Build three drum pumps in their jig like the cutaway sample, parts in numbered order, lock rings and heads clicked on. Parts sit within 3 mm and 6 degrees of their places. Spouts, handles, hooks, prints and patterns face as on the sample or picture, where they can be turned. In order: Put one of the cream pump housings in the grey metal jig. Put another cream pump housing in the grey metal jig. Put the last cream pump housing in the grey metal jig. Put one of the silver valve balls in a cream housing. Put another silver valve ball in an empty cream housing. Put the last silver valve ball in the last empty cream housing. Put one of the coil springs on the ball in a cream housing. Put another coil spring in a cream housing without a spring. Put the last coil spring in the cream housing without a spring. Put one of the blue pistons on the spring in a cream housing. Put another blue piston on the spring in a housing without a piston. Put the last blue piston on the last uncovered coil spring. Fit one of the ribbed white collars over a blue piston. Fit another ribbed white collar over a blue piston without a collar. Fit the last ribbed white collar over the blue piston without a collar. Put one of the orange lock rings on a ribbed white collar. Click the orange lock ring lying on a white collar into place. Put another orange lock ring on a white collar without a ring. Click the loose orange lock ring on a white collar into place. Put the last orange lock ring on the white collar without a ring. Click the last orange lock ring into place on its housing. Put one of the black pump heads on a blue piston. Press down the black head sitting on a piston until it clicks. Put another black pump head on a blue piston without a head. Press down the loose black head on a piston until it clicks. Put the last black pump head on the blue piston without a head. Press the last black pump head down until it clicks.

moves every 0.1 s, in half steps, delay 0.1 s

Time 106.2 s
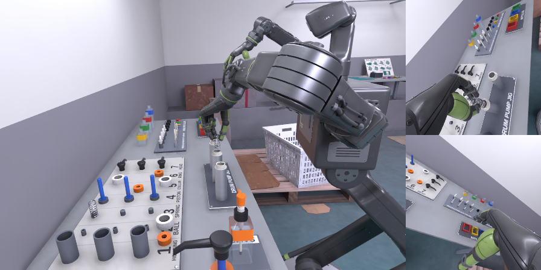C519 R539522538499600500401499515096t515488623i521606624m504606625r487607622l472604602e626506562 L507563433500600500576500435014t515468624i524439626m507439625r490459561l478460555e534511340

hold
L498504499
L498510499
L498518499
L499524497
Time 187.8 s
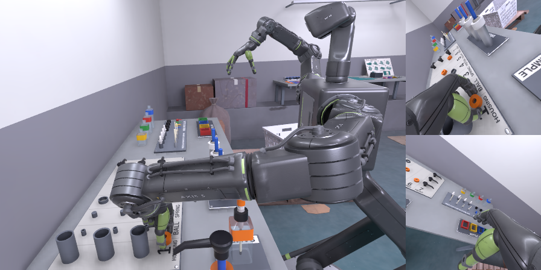C519 R543522540500600501402499519096t515488623i521606624m504606625r487607622l472604602e631506561 L471600364500600500498500400031t515476624i524430625m506430625r490460566l479461559e538539325

Lt500499500i500504500m500504500
Li500499500m500499500
Lt500495499i500501500m500501500
Lt500490498i499503499m500502499r500500497l501499498
L502496501t501488497i499505498m500505498
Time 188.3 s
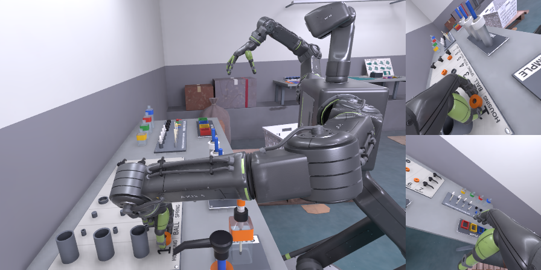C519 R543522540500600501402499519096t515488623i521606624m504606625r487607622l472604602e631506561 L471600364500600500498500400029t515475624i524432625m507431625r490460566l479461559e538539325

L507480507500496500500t501490498i499505499l501500497
L515458517500492500500t501490498i500506499m500506499r500500497l500500498
L528440533500484500500l500500498
L541432547500476500500r500500497l500500498
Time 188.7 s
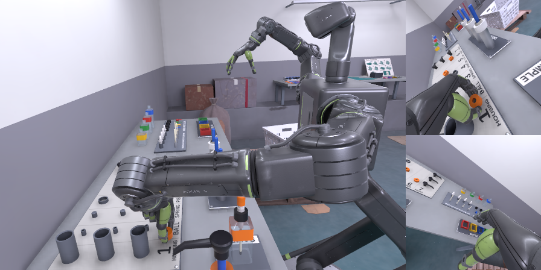C519 R543522540500600501402500519096t515488623i521606624m504606625r487607622l472604602e631506561 L473594367500600500502500400027t515474624i524433625m507431625r491460562l479460556e542537322

L547430556500472500500r500500497l500499498
L549432557500470500500
L549434560501470498500m499505498r500499497l500499498
L551436561501470498500
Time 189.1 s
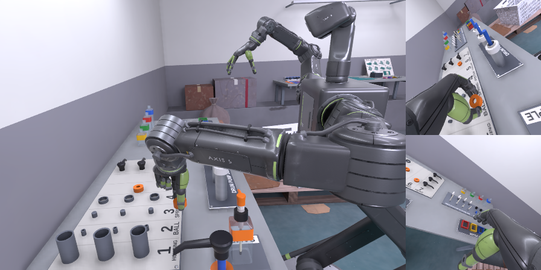C519 R543522540500600501402499519096t515488623i521606624m504606625r487607622l472604602e631506561 L483580378499600500523500403027t515474624i524433625m507432625r491460559l479459554e551536317

L551440561501470498500e519486493
L550440562500468500500i499505499r499499499l500499498
L551442563500468500500
L553446562501468498500
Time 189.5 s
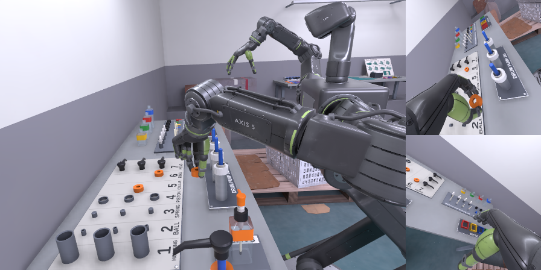C519 R543522540500600501402499519096t515488623i521606624m504606625r487607622l472604602e631506561 L495566392499600500545500411027t515474624i524433625m506432625r490459557l478459552e554533316

L554450563501468498500r500498499
L549462560501468498500
L536484546501476498500e488468514
L523502530501484498500
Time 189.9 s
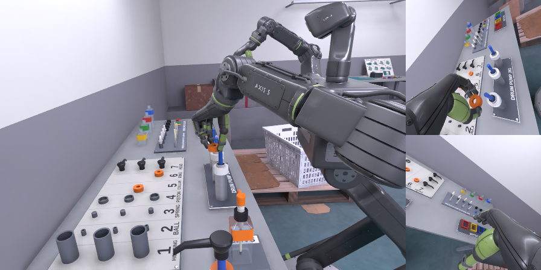C519 R543522540500600501402499519096t515488623i521606624m504606625r487607622l472604602e631506561 L506557405499600500564501423027t515474624i524433625m506432625r490457556l478458551e552526319

L513506513
hold
L498500499
hold
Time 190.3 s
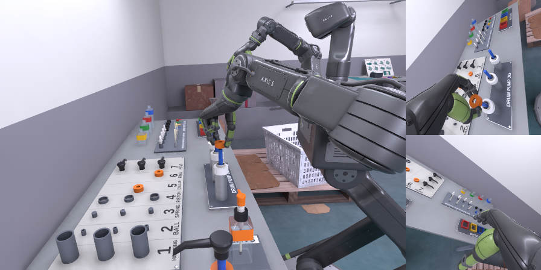C519 R543522540500600501402499519096t515488623i521606624m504606625r487607622l472604602e631506561 L509558408500600500568500426027t515474624i524433625m506432625r490457556l478458551e551525319

hold
hold
hold
L498500499
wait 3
L500506500
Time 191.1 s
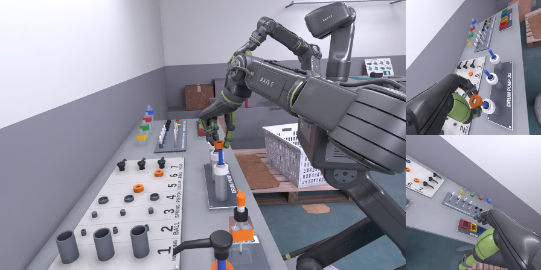C519 R543522540500600500402499519096t515488623i521606624m504606625r487607622l472604602e631506561 L508558408500600501567500426027t515474624i524433625m506432625r490457556l478458551e551525319

L503514499
L501516498
L500516500
L500520500
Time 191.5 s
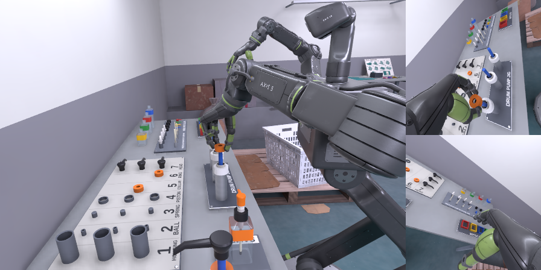C519 R543522540499600500402499519096t515488623i521606624m504606625r487607622l472604602e631506561 L508562408500600500567500426027t515474624i524433625m506432625r490457556l478458551e551526319

L500524500
L500532500
L500540500
L500538500
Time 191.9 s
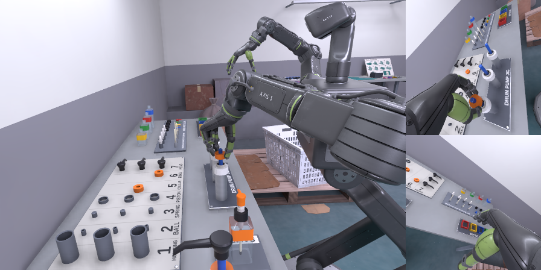C519 R543522540499600500402499519096t515488623i521606624m504606625r487607622l472604602e631506561 L509569408500600500567500426027t515474624i524433625m506432625r490457556l478458551e551529318

L499530497
L498516499
L500504500
hold
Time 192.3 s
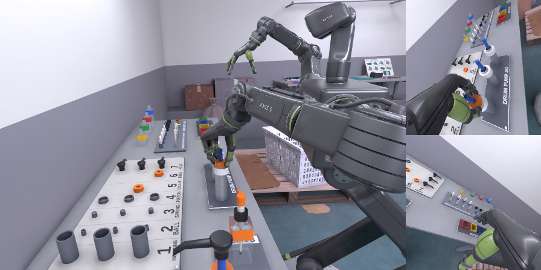C519 R543522540499600500402499519096t515488623i521606624m504606625r487607622l472604602e631506561 L508573408500600501567500426027t515474624i524433625m506432625r490457556l478458551e551531318

hold
Lt500494499i499503499m500502499
L500498500t500499500i500500501m500501500
Lt500502500i500498500m500498500
L498496499498498499500t500504500i500496500m500496500
L498482499497500498500t500504500m500496500
L498468499495500497500i500496500
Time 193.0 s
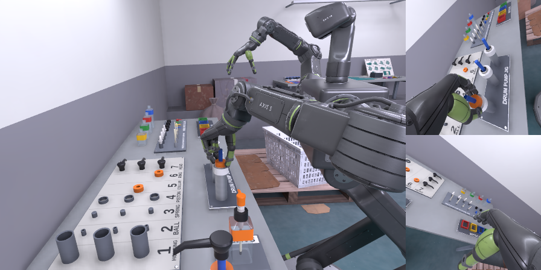C519 R543522540499600500402499519096t515488623i521606624m504606625r487607622l472604602e631506561 L508572407501600500568499427033t515477624i524430626m506429625r490457556l478458551e551530318

L500476500495500497500r500501502l500501501
L500490500r500502506l501502505
Lr500502504l500502504
Lr500501507l501502504
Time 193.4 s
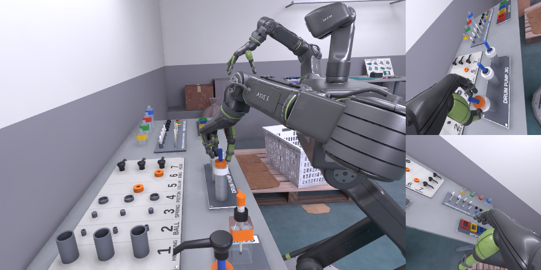C519 R543522541500600500402499519096t515488623i521606624m504606625r487607622l472604602e631506561 L508568407502600497568496427037t515479624i524427626m506428625r490459559l479460554e550528319

Lt500493500i500507500m500505500r500501506l500501505
Lt500487500i500513500m500511500
Lm500511500
Lt500494498i499504499m500503499
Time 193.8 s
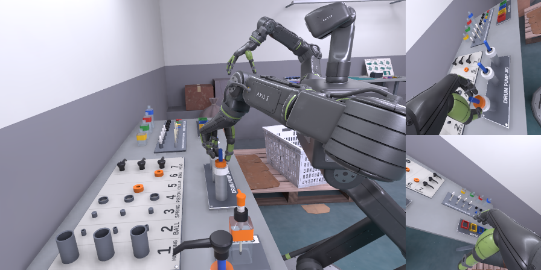C519 R543522540499600500402499519096t515488623i521606624m504606625r487607622l472604602e631506561 L508568407502600497568496427021t515471625i524436626m506435625r490460566l478461559e550528319

Lt502479493i498511496m500510496r500500498l501499498
Lt501494498i499505499m500503499r500500499l501500500
Lt502482494i499511497m500510497r500500498l500500498
Lt504472486i498517493m499513494r500500497l500500497
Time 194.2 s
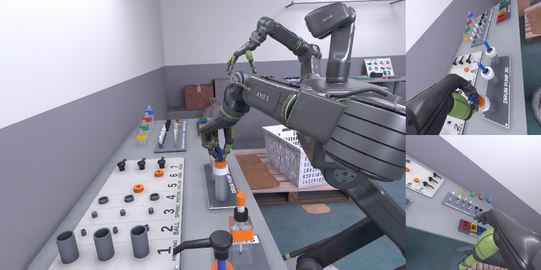C519 R543522540499600500402499519096t515488623i521606624m504606625r487607622l472604602e631506561 L508568407502600497568496427005t516462622i523442625m506441624r490460565l479461558e550528319

L498502499t503478490i498513495m500510496l501500497
L499508497t501486494i498508497m500507497r500500497l501499498e504494501
L499518497t501490496i498503499m500505498r500500497l501499498e503500499
L498526499499500497500t500493498m500504499l500500498
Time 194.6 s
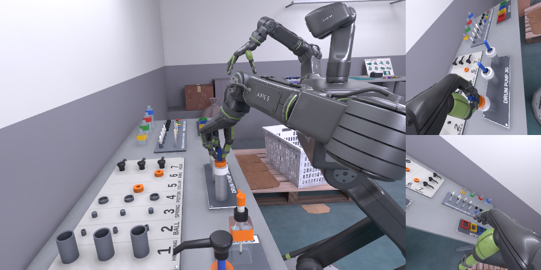C519 R544522540499600500402499519096t515488623i521606624m504606625r487607622l472604602e631506561 L508569407502600497568497427001t516460622i524446624m506442624r490460562l479460555e550527319

L498532496498500496500t501495499i499501500m500503500r500500497l500500498
L494534494t500497500i500500501m501502500r500499497l500500498
L496538492496500495500t500499500i500498501m501500501l500499498
L497540491t499500500i500497501m501499501l500499499
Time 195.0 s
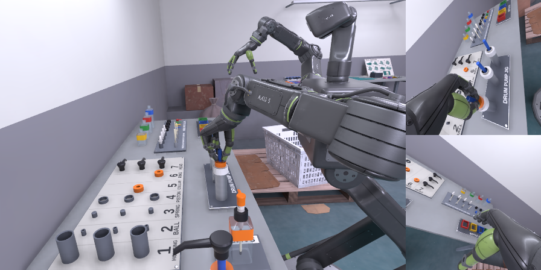C519 R544522541499600500402499519096t515488623i521606624m504606625r487607622l472604602e631506561 L508570408501600498568498426002t516462623i523448623m506443623r491459558l479460553e550528319

L497536491t499501500m500498501r499499500l500499500
L497516493498500496500i500495502r499499501l500500502
L501498496499500497500t500497500i500497502m500499501
L499494497t500492498i500500501m500502500l500500501
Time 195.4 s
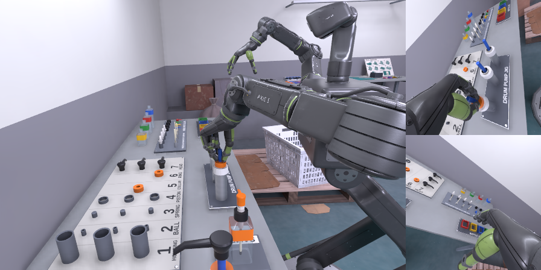C519 R544522541499600500402499519096t515488623i521606624m504606625r487607622l472604602e631506561 L508570408503600497568496426004t516463623i523447623m506442624r490458558l478459553e550528319

L499496497502500501500t500490497i500503499m500504498r500499499l500499499
Lt500494498i500503499m500504499r500499498l500499498
Lt499498499i500501499m500503499
Lt499500500i499500500m500502500
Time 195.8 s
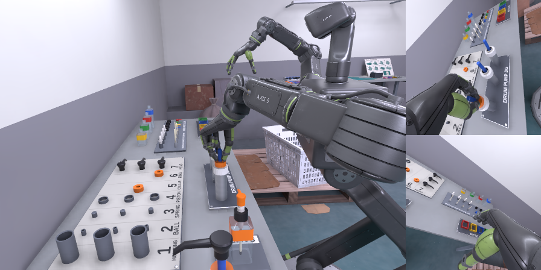C519 R543522540499600500402499519096t515488623i521606624m504606625r487607622l472604602e631506561 L509570407502600498568497426003t516461623i524446624m506441624r490457557l478458552e550528319

Lt499501501i500499501m500501500r500500501l501501501
L498506499t499501501r500501502l501501502
L498514499498500499500t499501501i500499501m501500500r500501503l501501503
L498522496i500499500m501501500r500501503l501501503
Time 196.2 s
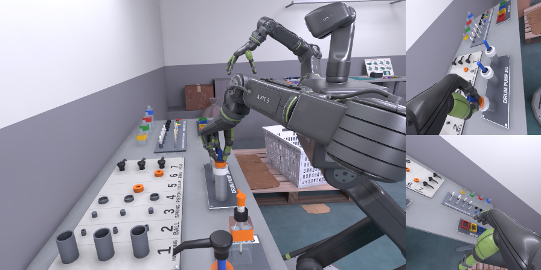C519 R543522541499600500402499519096t515488623i521606624m504606625r487607622l472604602e631506561 L508570407502600498568497426005t516464624i523446624m506442624r490458558l479459553e550528319

L497530493497500498500r500501503l500501503
L498536492i500498501m500499501r500501503
L497542491496500495500m500499501l500500502
L497544491r500500502
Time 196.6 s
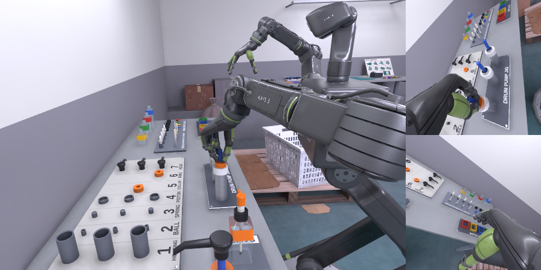C519 R544522541499600500402499519096t515488623i521606624m504606625r487607622l472604602e631506561 L508570408501600497568497426005t515464624i523447624m506442624r490459562l478460556e550528319

L497542491
L497532491498500496500
L498520492l501500501
L499506494500498500500
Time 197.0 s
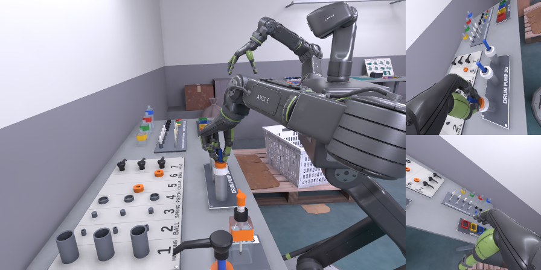C519 R544522541499600500402499519096t515488623i521606624m504606625r487607622l472604602e631506561 L508570408503600497567496426005t515464624i523447624m506442624r490459564l478460557e549528319

L501496496r500500501
L499494497
Li500499500e503492499
hold
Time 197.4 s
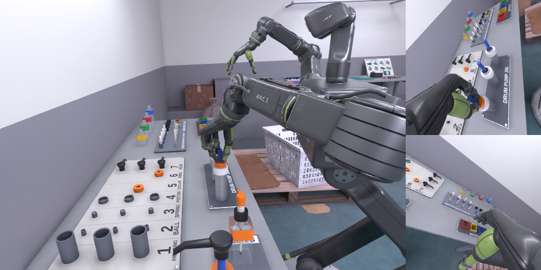C519 R543522540499600500402499519096t515488623i521606624m504606625r487607622l472604602e631506561 L508569407503600497568496427007t515464625i523444625m506441625r490459564l479460558e550528319

hold
hold
hold
L501492498t500500499
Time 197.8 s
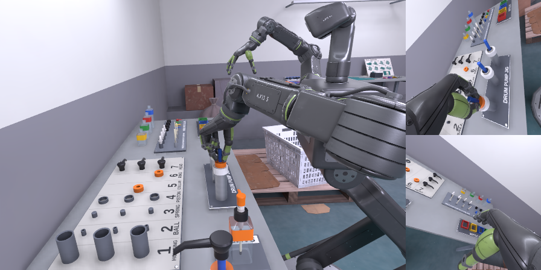C519 R543522540499600500402499519096t515488623i521606624m504606625r487607622l472604602e631506561 L508569407503600497568496427007t515464625i523444625m506441625r490459565l479460558e550527319

L500470500t500501500i500499500m500499500
L497446501t500504500i500497500m500496500
L493432503t500506500i500494500m500494500
L486432510t500516500i500483500m500484500r500500501l500500501
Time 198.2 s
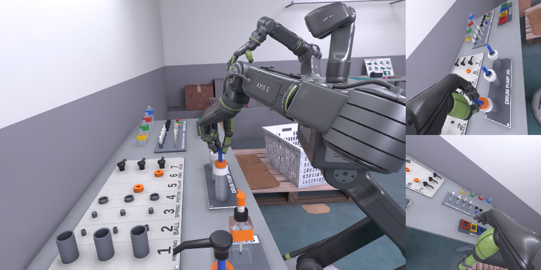C519 R543522540500600501402499519096t515488623i521606624m504606625r487607622l472604602e631506561 L508559408502600497568496427014t515468624i523441625m506438625r490459565l479460558e549524321

L466452525500498500500t500515500i500483500e474460528
L447480539502496501500t500511500l500501501e463460540
L433508549502496501500i500495500r500501501e452470547
L426528554502496501500e445480553
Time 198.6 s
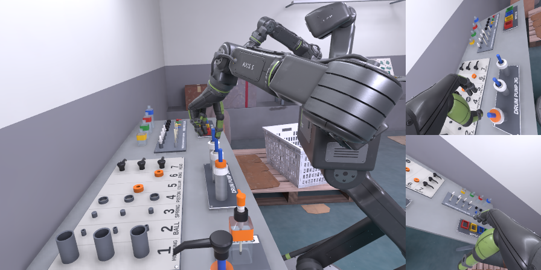C519 R543522540499600501402499519096t515488623i521606624m504606625r487607622l472604602e631506561 L498554416502600498570497428043t515482624i524424625m506424625r490459566l479461559e542516329

L426542554501496503500e444488554
L428548550501494503500e446496555
L431552550e448502556
L433554549502496501500e450508556
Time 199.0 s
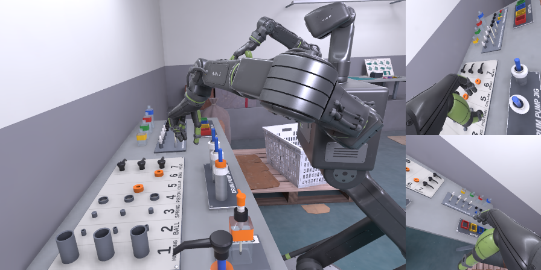C519 R543522541500600501402499519096t515488623i521606624m504606625r487607622l472604602e631506561 L482564428502600498572497430043t515482624i524424625m506424625r490460566l479461559e530514342

L433556549502494504500e451514559
L434560548e454520558
L437562544501496503500e457524560
L437562544502496501500e459530561
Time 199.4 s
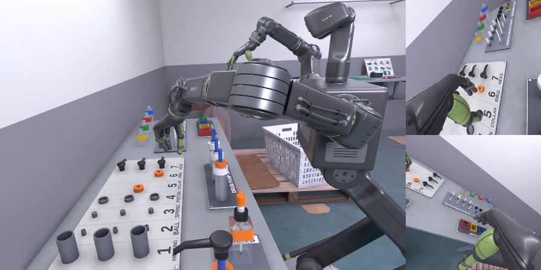C519 R543522541500600500402499519096t515488623i521606624m504606625r487607622l472604602e631506561 L467576439501600499574498433043t515482624i524424625m506424625r490460566l479461559e519518355

L439564544502496501500e462536561
L444564540502496504500e465540559
L458556527e475536544
L474544517501498503500e486522532
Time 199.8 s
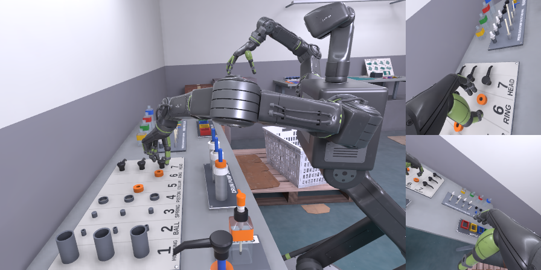C519 R543522541500600500402500519096t515488623i521606624m504606625r487607622l472604602e631506561 L455590448501600500576499435043t515482624i524424625m506424625r490460566l479461559e512526367

L488524507e493512517
hold
hold
hold
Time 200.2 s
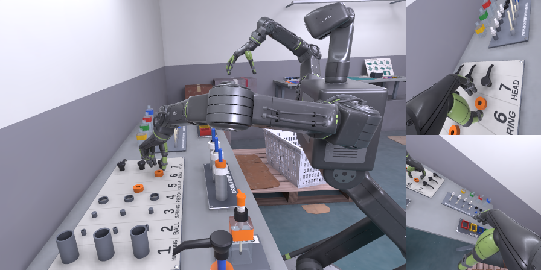C519 R543522541500600500402499519096t515488623i521606624m504606625r487607622l472604602e631506561 L454593449500600500576500435043t515482624i524424625m506424625r490460566l479461559e511527370

hold
hold
L502498497
L503496495
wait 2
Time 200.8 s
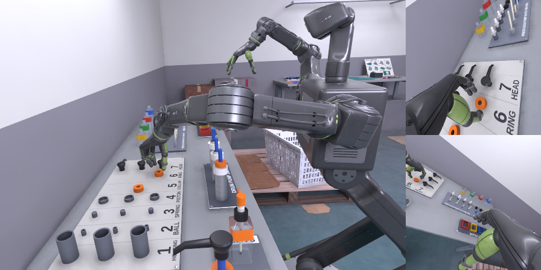C519 R543522541500600500402500519096t515488623i521606624m504606625r487607622l472604602e631506561 L454593449500600500576500435043t515482624i524424625m506424625r490460566l479461559e512527369

hold
L501518498
L501534498
L501532498
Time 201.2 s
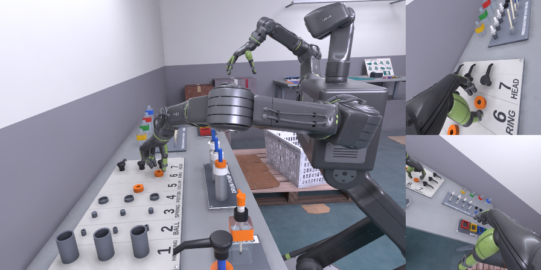C519 R543522541500600500402500519096t515488623i521606624m504606625r487607622l472604602e631506561 L454597449500600500576500435043t515482624i524424625m506424625r490460566l479461559e511529370

L501520498
L503510499
hold
hold
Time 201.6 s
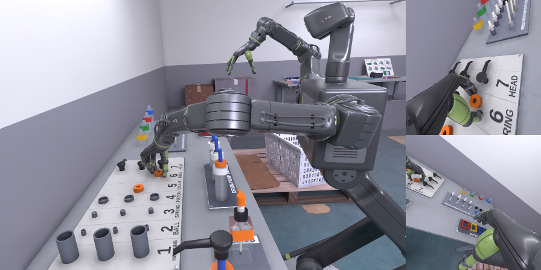C519 R543522541500600500402500519096t515488623i521606624m504606625r487607622l472604602e631506561 L454600449500600500576500435043t515482624i524424625m506424625r490460566l479461559e511531370

hold
Lt500494500i500504500m500505500
L501498496
Lt500494500i500504500
Lt500495500i500504500m500505500
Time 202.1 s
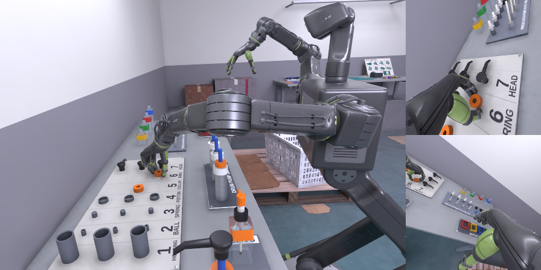C519 R543522541500600500402500519096t515488623i521606624m504606625r487607622l472604602e631506561 L454600449500600500576500435034t515477624i524428625m506429625r490460566l479461559e511531370

Lt500496500i500504500m500505500
Lt500496500i500504500m500505500
Lt500501500i500505500m500499500
Lt500497499i500501500m500501499
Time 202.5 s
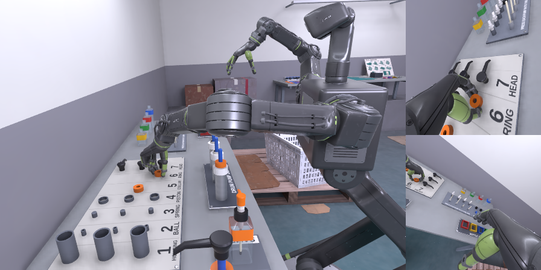C519 R543522541500600500402500519096t515488623i521606624m504606625r487607622l472604602e631506561 L454600449500600500576500435029t515476625i524432625m506432626r490460566l479461559e511531370

Lt501492498i500502499m500503499r500499498l500499499
Lt501488497i499502499m500505498r500500497l501500497
L508484496t501491498m500504499
L520462492r500500497l501500497
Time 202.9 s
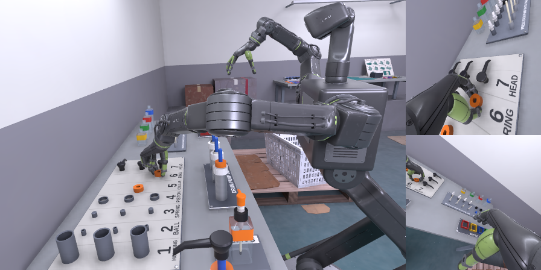C519 R543522541500600500402500519096t515488623i521606624m504606625r487607622l472604602e631506561 L454599449500600500576500435028t515474624i523431625m506432625r490460564l479461557e511530369

L539440488i500504499r500500497e517458471
L561426481m500505499r500500497l500500498e525448459
L575420478r500500497l500500498e532448452
L580424474501500498500t500490498i499504499l500499498e535456451
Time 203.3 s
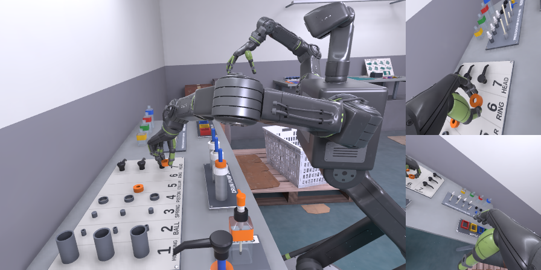C519 R543522541500600500402500519096t515488623i521606624m504606625r487607622l472604602e631506561 L466584445499600500576501435027t515474624i524432625m507432625r490460560l479461555e516520361

L583426474t500489498i499505499m500506498r500499497l500499498e540456452
L586428473l500499498e543456454
L587430474l500499498
L587430474r499499498
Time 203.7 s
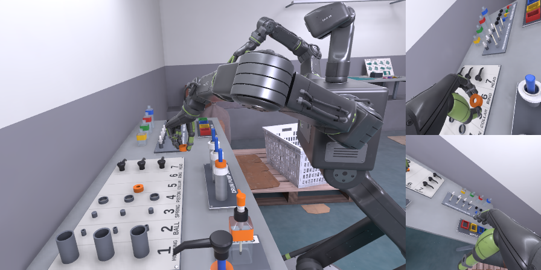C519 R543522541500600500402500519096t515488623i521606624m504606625r487607622l472604602e631506561 L484569439499600500576501435027t515474624i524432625m507432625r490459558l479459552e525511350

L590436474
L590444474
L579462476t501489497r500498499l500499499e538482468
L556488482
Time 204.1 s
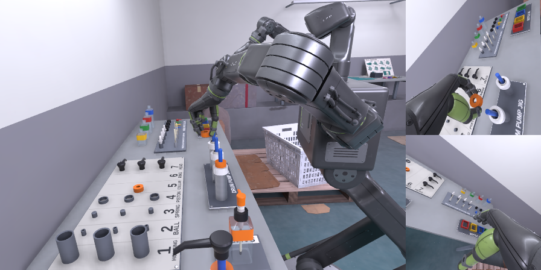C519 R543522541500600500402499519096t515488623i521606624m504606625r487607622l472604602e631506561 L503558434499600500576501435027t515474624i524432625m507432625r490458556l478459551e534507342

L534504489
hold
L501500498
hold
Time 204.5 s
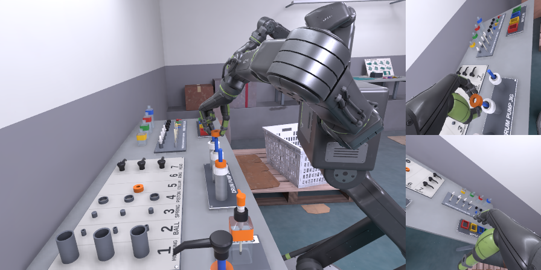C519 R543522541500600500402499519096t515488623i521606624m504606625r487607622l472604602e631506561 L507558433500600500576500435027t515474624i524432625m507432625r490457556l478458550e536507340

hold
L500506500499500502500
L500514500498500503500
L501518498498500503500
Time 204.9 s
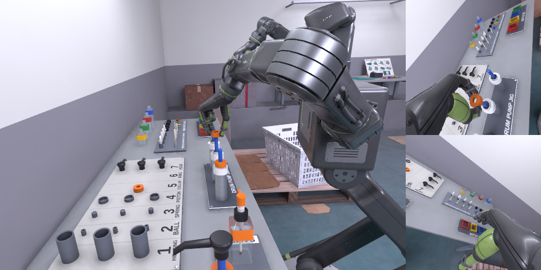C519 R543522541500600500402499519096t515488623i521606624m504606625r487607622l472604602e631506561 L507560433499600499576500435027t515474624i524432625m507432625r490457556l478458550e535507340

L499518497
L499522497
L501524498
L501532498
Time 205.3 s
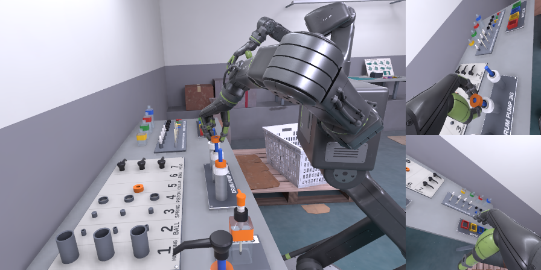C519 R543522541500600500402499519096t515488623i521606624m504606625r487607622l472604602e631506561 L507565433498600498576501435027t515474624i524432625m507432625r490457556l478458550e534508341

L501540498e492510502
L502538497
L503528499
L501514498
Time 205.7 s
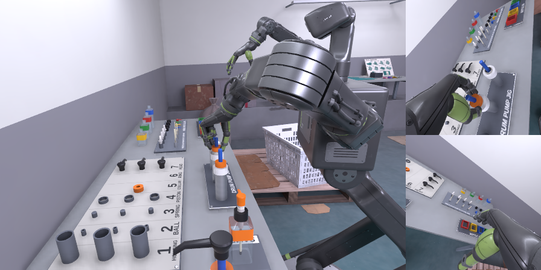C519 R543522541500600500402499519096t515488623i521606624m504606625r487607622l472604602e631506561 L507573432498600499576501435027t515474624i524432625m507432625r490457556l478458550e532511341

L501504498
hold
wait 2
Lt501495499i500502500m500503499
L499498497t499500500i500501500m500501500
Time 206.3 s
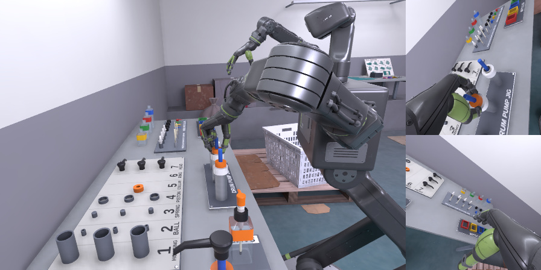C519 R543522541500600500402499519096t515488623i521606624m504606625r487607622l472604602e631506561 L507573433498600499576501435027t515474624i524431625m507432625r490457556l478458550e532511341

Lt500502500i500498500m500498500
L499496497t500504500i500496500m500496500
L499482497499500494500
L498466499499500490500i500498500m500497500
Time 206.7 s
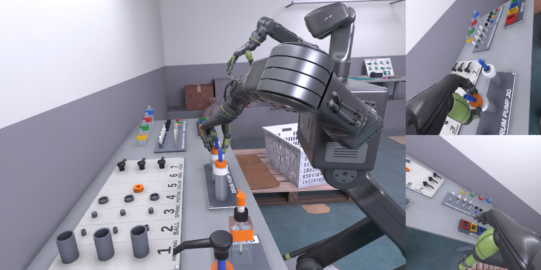C519 R543522541500600500402499519096t515488623i521606624m504606625r487607622l472604602e631506561 L507572432500600498576499435034t515477624i524428625m507428625r490457556l478458550e532511341

L500474500500500493500r500501502l500501501
Lt500501500r500502506l501502505
L501498498r500502505l501503505
Lr500501507l501502506
